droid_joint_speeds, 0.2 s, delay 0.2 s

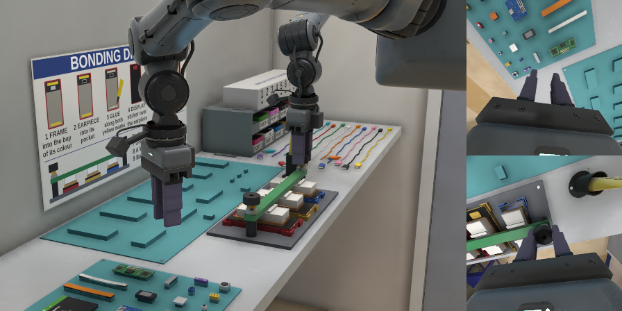R joints 92 37 -115 132 -71 -14 6, 308 -159 80, 0 0 -100, -7 -100 0, 33. L joints 113 72 -131 122 -71 -4 12, 360 380 113, 0 0 -100, 82 -57 0, 30. Torso joints 589. Base. Camera -133 1186 476, 40 -87 -27, -91 -42 0

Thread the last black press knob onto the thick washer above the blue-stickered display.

[-0.13, 0.04, 0.15, -0.01, -0.13, -0.04, 2.09, 0.71, -0.01, 0.00, 0.00, 0.00, 0.01, 0.00, 0.00, 0.69, 0.002, 0.000, 0.000, 0.00]
